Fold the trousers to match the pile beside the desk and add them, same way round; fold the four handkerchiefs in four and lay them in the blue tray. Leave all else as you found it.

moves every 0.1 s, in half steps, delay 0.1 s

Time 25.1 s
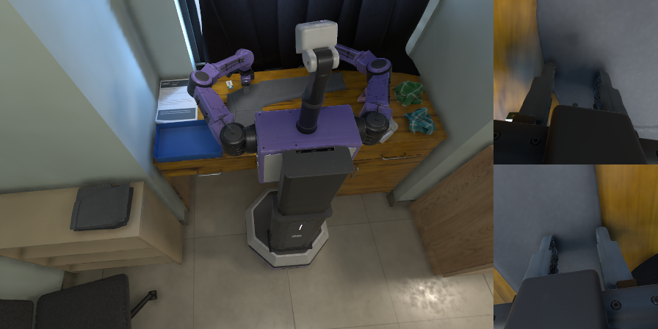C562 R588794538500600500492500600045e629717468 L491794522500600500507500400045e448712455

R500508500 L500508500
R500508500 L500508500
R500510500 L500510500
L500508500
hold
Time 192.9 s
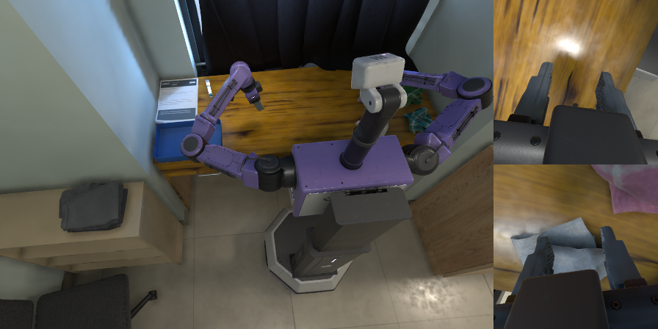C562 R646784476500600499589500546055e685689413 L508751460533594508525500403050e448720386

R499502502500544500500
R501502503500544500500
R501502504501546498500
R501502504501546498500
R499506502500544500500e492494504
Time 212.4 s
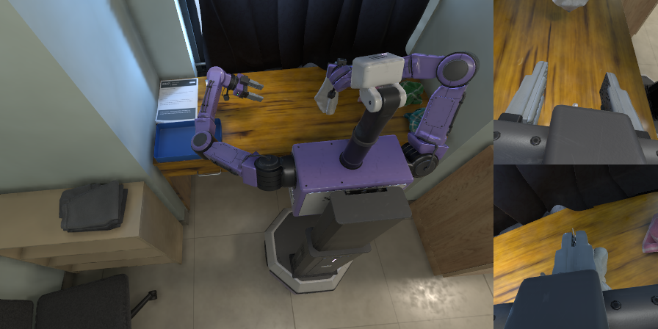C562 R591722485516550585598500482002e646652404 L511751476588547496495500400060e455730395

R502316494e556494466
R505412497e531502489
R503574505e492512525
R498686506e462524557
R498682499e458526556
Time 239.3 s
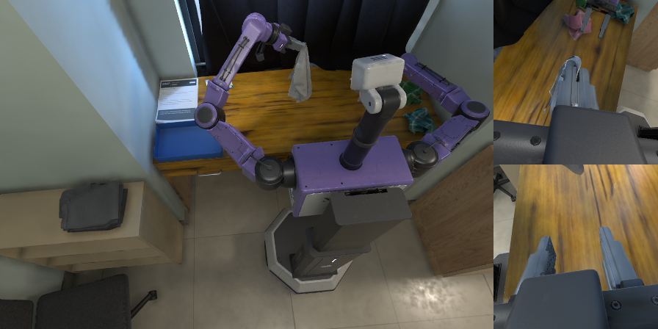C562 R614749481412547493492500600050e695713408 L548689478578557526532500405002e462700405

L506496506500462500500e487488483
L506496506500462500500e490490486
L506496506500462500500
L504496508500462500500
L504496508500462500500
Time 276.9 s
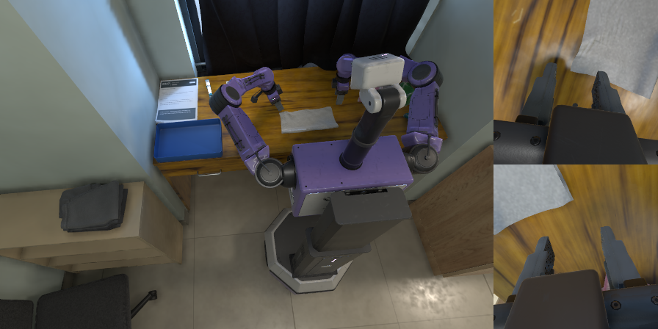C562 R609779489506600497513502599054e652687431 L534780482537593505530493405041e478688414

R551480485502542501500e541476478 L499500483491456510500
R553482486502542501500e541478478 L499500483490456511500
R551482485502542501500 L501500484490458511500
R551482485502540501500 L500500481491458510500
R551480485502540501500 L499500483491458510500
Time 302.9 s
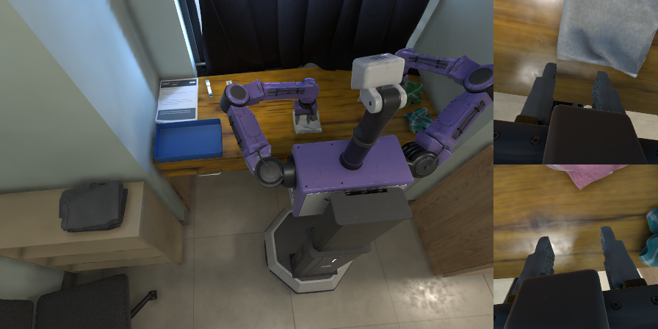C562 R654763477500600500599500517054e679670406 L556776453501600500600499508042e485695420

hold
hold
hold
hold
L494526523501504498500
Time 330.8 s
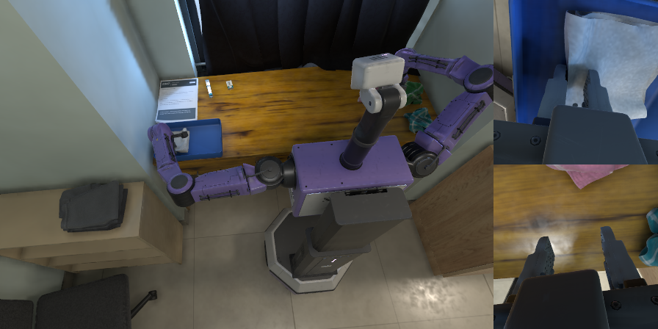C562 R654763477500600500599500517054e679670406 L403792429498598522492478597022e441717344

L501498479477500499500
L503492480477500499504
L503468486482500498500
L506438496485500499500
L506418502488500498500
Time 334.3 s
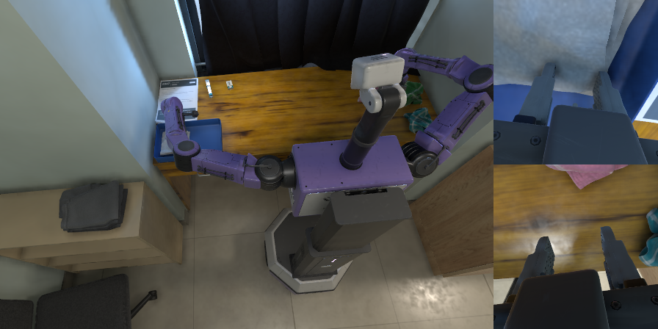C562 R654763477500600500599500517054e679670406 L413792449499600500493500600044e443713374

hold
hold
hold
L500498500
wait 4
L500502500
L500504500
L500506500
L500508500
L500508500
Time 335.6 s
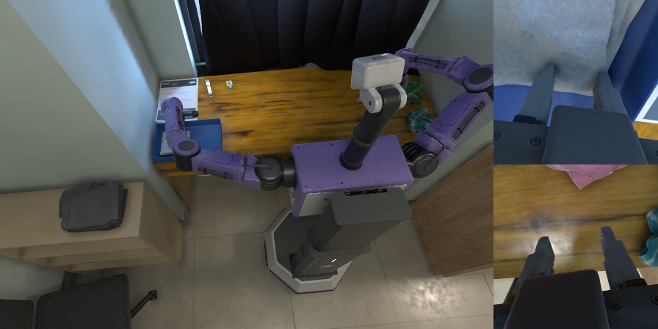C562 R654763477500600500599500517054e679670406 L413793449499600500493500600044e443713375

L500506500
L500506500
L500506500
L500508500
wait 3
L500482500
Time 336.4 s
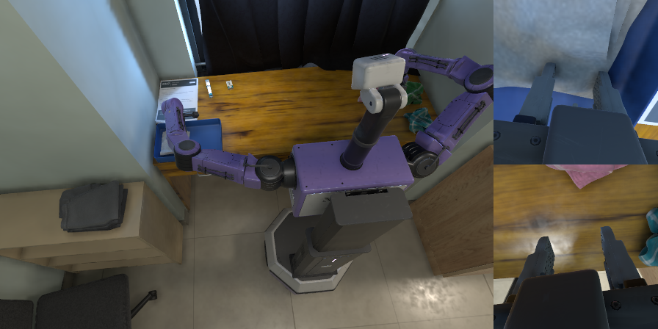C562 R654763477500600500599500517054e679670406 L413794449499600500493500600044e443714375

L503462499499498497500
L503442499
L508434496499498497526
L518422489499500502500
L534412480499500504500
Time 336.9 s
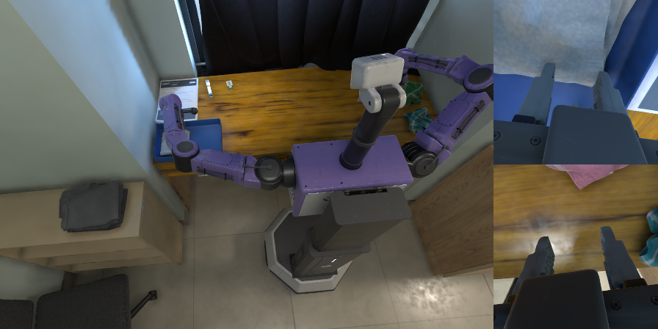C562 R654763477500600500599500517054e679670406 L413786449500600500492500600059e443712373

L542406474498500506500
L548402470497500508500
L548402470499500508500
L547406471499500508500
L532434479
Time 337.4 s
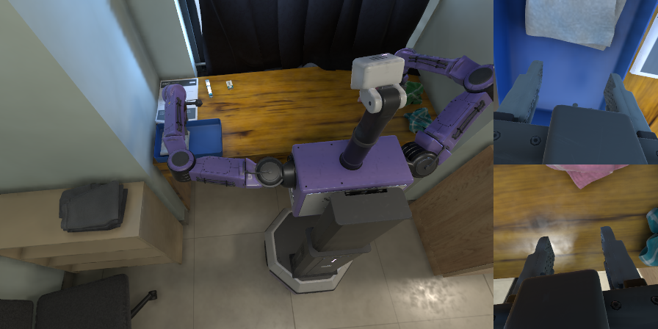C562 R654763477500600500599500517054e679670406 L422766444496600499492500600070e441710362

hold
hold
hold
L502500501
hold
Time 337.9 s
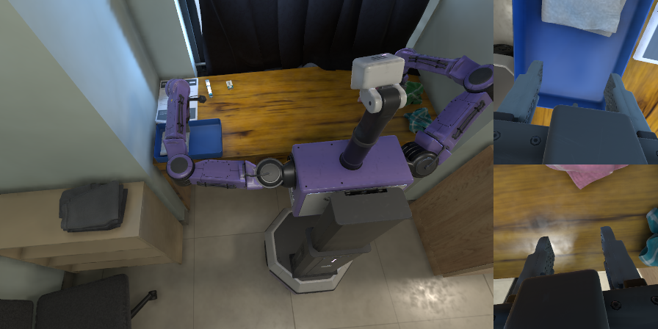C562 R654763477500600500599500517054e679670406 L426758442494600499492500600070e441711359

R502504501500492500486
R503510503500478500500
R502518507500464500500
R503520509500458500500
R503522509500454500500
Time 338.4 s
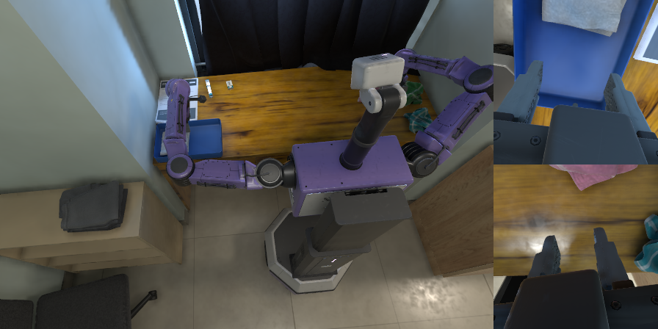C562 R654765478500600500595500530040e680673407 L426758442494600499492500600070e441711359

R504520508500454500500
R504520508500454500500
R504520508500454500500e515528507
R504522508500454500500
R506522508500454500500
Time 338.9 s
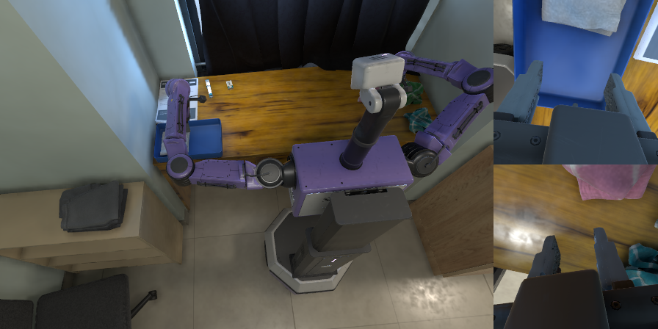C562 R655769479500600500582500557040e682677409 L426758442494600499492500600070e441711359

R505520510500454500500
R503520509500456500500
R504520508500456500500
R504522508500454500500
R504528508500456500500
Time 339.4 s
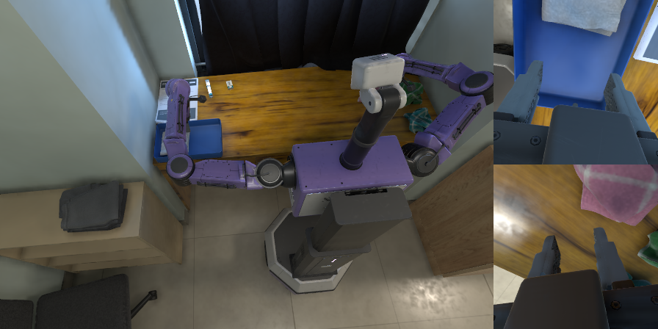C562 R656773481500600500558500581040e683682411 L426758442494600499492500600070e441711359

R503538509502460501500
R503546511502464501500e506534515
R502552513502464501500
R502552513503464499500
R503554511503464499500
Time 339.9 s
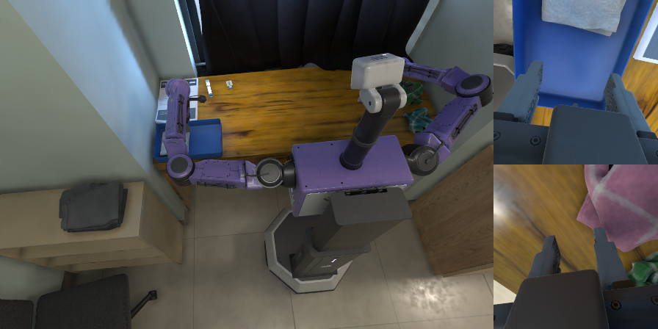C562 R656781484500600500531500595040e684688414 L426758442494600499492500600070e441711359

R501554509503472499500
R500554506
R499544502
R500528500
hold
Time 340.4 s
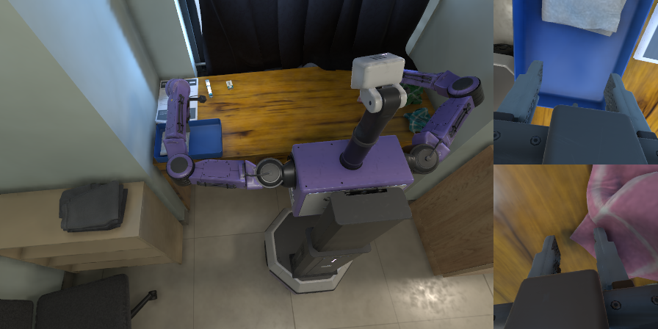C562 R657793485500600501514499599040e682694418 L426758442494600499492500600070e441710359

hold
hold
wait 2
R500502500
R500504500
R500506500
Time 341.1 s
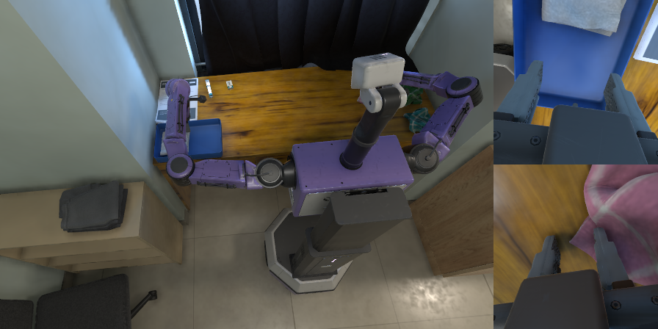C562 R657794485500600501514499599040e682695418 L426758441494600499492500600070e441710359

R500506500
R500506500
hold
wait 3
R502506501500498500500
R503506499504498499500
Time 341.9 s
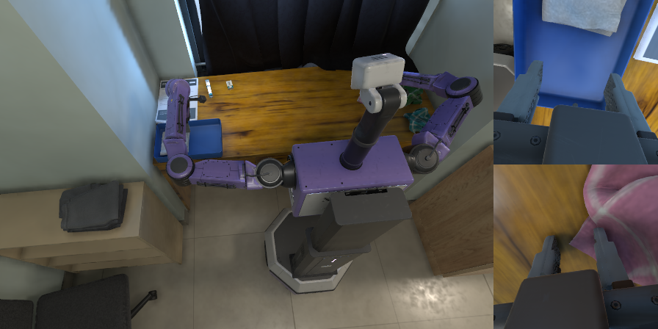C562 R656795485500600502514498599040e682695419 L426758441494600499492500600070e441710359

R501506498506500500500
hold
hold
R500504500500500500500
R500506500
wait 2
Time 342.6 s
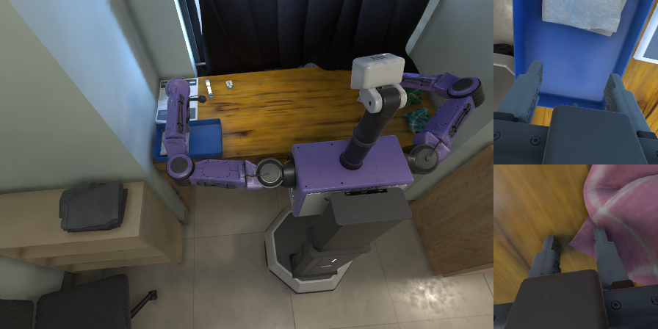C562 R656795486500600506513494599040e683694418 L426758441494600499492500600070e441710359

R501506498498500499492
R501506498500500500500
R501506498500500500493
hold
R501506498500500500492
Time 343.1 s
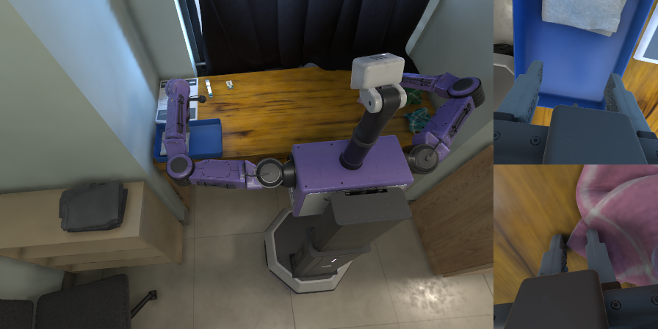C562 R656795486500600507513493599025e683694417 L426758441494600499492500600070e441710359

hold
R501506498501500498493
hold
hold
hold
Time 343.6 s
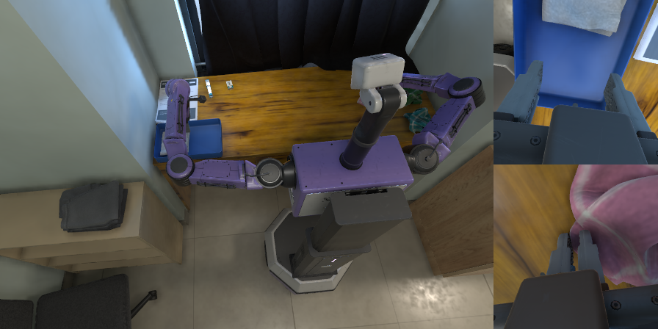C562 R656795486501600508513492599011e683694417 L426758441494600499492500600070e441710359

R503508499499500502495
R503508499499500502495
hold
R501506496498500499500
hold
R501508498
hold
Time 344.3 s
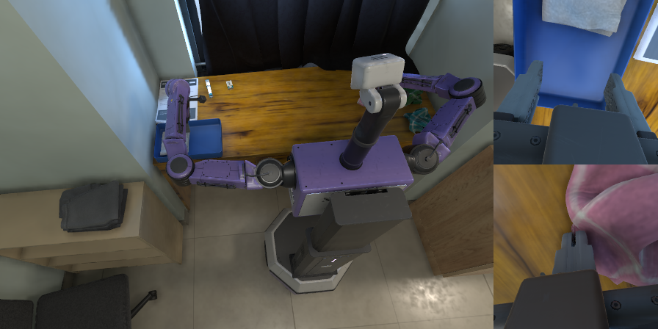C562 R656795486500600508514492599002e684694417 L426758441494600499492500600070e441710359

hold
hold
R503506497
hold
hold
R501508498
hold
hold
hold
R501506498
hold
hold
hold
R503508499
hold
hold
R501506498
hold
hold
R501508498
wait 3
R503506499
hold
hold
R501508498
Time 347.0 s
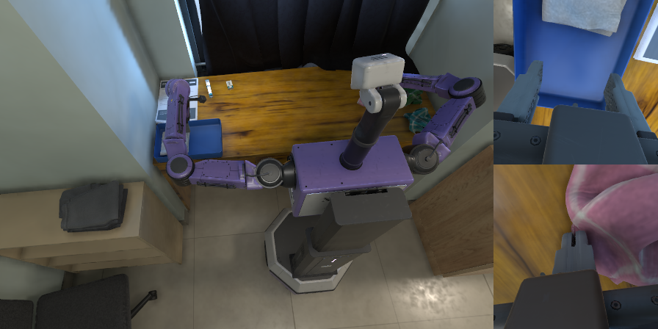C562 R656795486500600508514492599002e684694417 L426758441494600499492500600070e441710359

hold
hold
R501506498
hold
hold
R501508498
hold
hold
R503506499
hold
hold
R501508498
hold
hold
hold
R501506498
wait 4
R503508499
hold
hold
R499484497494500500500
R497466495489498501500
R495448496485498499495
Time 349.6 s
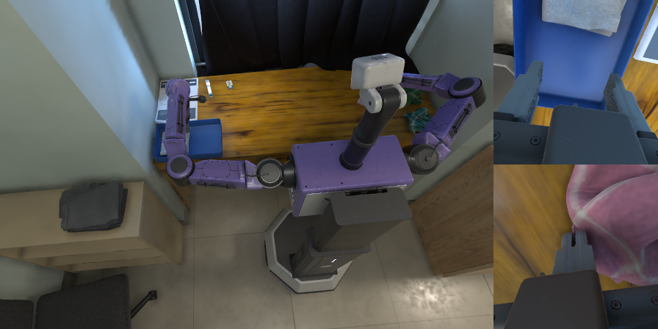C562 R656793485500600506513494599002e683693417 L426758442494600499492500600070e441711359

R492440493485498499500
R489430494
R484422497496496501500
R482414498497494501500e501468484
R482418498e501472484
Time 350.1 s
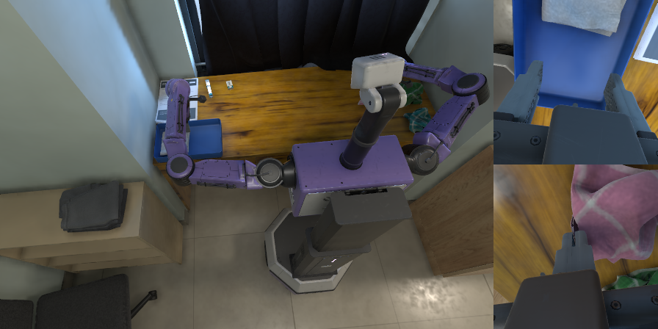C562 R654780485501600500512500599002e682688416 L426758442494600499492500600070e441710359

R487442500498496499500
R494470500
hold
hold
R500500500
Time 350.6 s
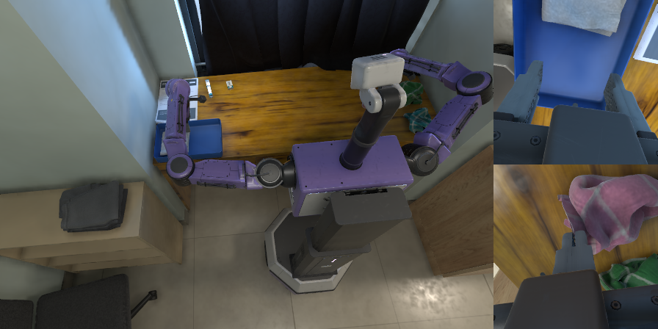C562 R652770484501600499509501600002e682684413 L426758442494600499492500600070e441711359

hold
hold
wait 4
R496476501501498503500 L513494504501514503490
R489452501 L528488511501530504500
R485432501501496504500 L539482515502540507500
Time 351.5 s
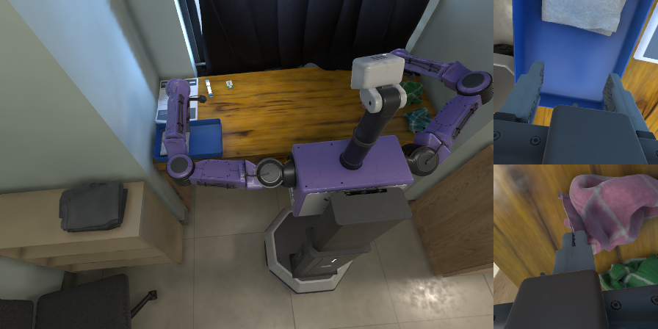C562 R652770484500600499509501600002e682684413 L426758442493600499493500600060e441711359

R483428501501496504500 L543482516502544507500
R483428501501496504500 L543482516503544505500
R483426501501496504500 L542484518503544505500
R483426501501496504500e500482487 L542484518503544505500
R483426501501496504500 L543482516503544505500
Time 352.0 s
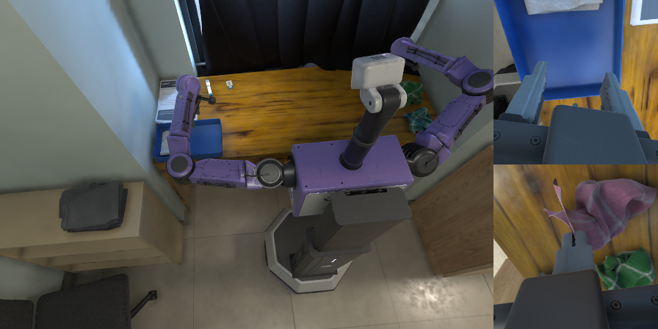C562 R648753485497600500506500600002e682678409 L436754446489599504527499596060e441710360

R483428501501496504500 L545482517503544505500
R483428501501496504500 L545482517500544506500
R481428500501496504500 L543484516500544506500
R481428500501496504500 L542484518503544505490
R479438499501496504500 L541488518509544505500
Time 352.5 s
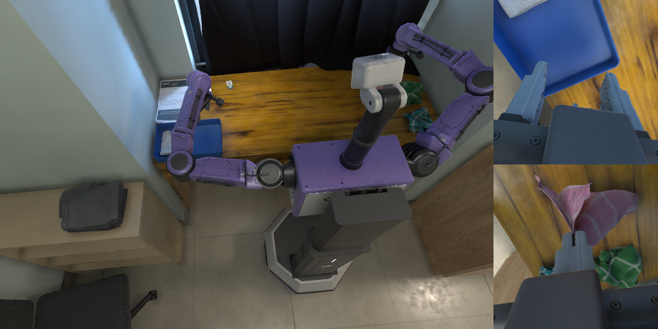C562 R645739485494600501504499600002e681674408 L444751449487599509554500584060e441708362

R476448496 L539492517513544504500
R474456496499498504500 L537496514518542504500
R472458497 L537498514518542504500
R470458496499496502500 L539498515518542504500
R470460496499496502500 L539498517518544504500
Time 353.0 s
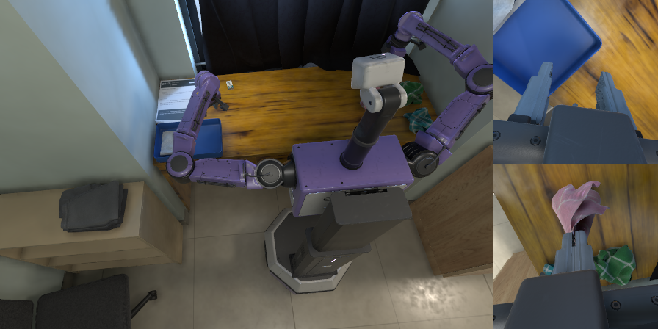C562 R639727484491600500502500600002e677669407 L454749453488597523580495559050e441709359

R470460496e487490502 L539496517518544502500
R472460497499498502500 L539496515520542503500
R472460495501498504500 L539496515520542503500
R472460495 L539498515520542504500
R472458495501498504500 L539498515518544504500
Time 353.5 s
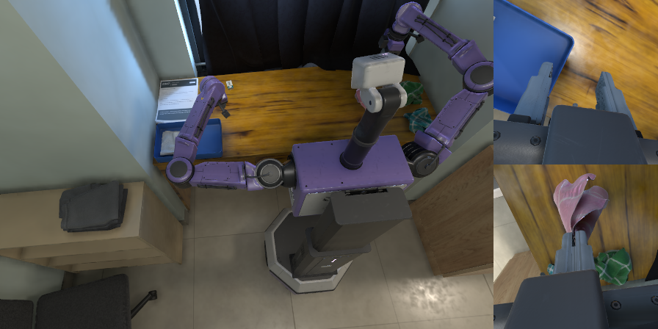C562 R634719484490600500500500600002e674667407 L461748456495592538594492533050e440711356

R472458497499496502500 L540498513518544504500
R472458497499496502500 L540496513518542504500
R470458496 L542496514518542502500
R470460496499498502500 L542496514518542502500
R472460495501498503500 L542496514518542502500
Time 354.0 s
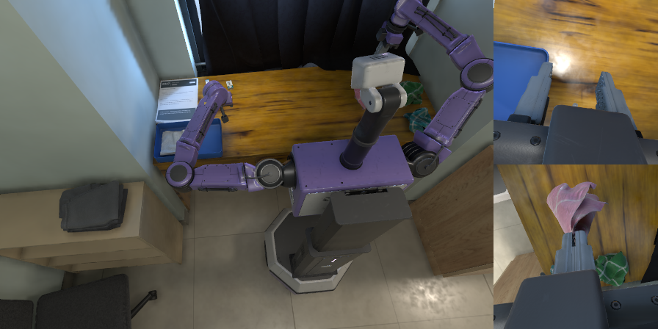C562 R627710483488599500498500600002e670664407 L470748460506587549600493501050e440713353

R472460495501496504500 L542496512520544504500
R472458495 L542496512520544504500
R472458497 L542496512520544504500
R470460496499498502500 L540496511518542502500
R463468496 L544498513516542497500
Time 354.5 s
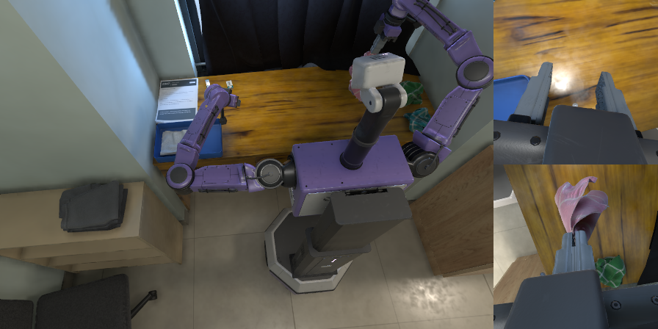C562 R621701482486599500496499600002e665661407 L479747462521580557595497468050e441714352

R456476494499498502500 L550498514514542490500
R452482492499498504500 L556498516511542485500
R450486492 L556498516512544483500
R450486492501498504500 L556498514512544483500
R450486492 L556498514512544483500
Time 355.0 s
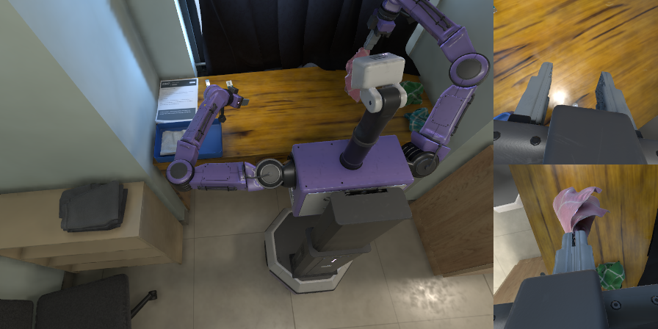C562 R611696480484599499495500600002e658658408 L491747466546571553578496438050e440712357

R450484492501498504500 L554498514512542483500
R450484492 L554498514512542483500
R449486494499498504500e473500510 L555498512512542483500
R449486494e473500510 L555498512512544483500
R449486494499498504500 L553496511512544483500e511494561
